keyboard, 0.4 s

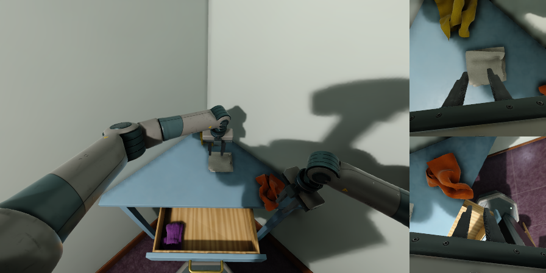R 292 665 239, -8 100 -3, 32 0 -95, 29. L 55 711 516, 0 100 8, 100 0 -2, 48. Base. Head 0 49. Camera 1597, 0 75 66, 100 0 0

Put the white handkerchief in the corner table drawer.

L> a7 r1 k1 z3
